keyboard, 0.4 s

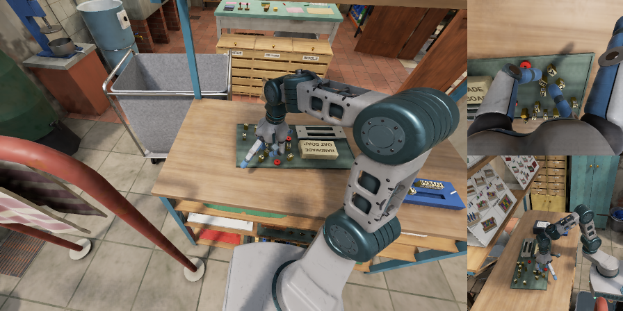R 130 561 461, 1 100 3, -65 -2 76, 24, tips 0 -21 158, 125 0 138, 0 21 157, -124 0 138. Base. Camera 651, 0 79 61, 100 0 0

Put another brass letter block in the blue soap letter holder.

> a10 f19 w2 q1
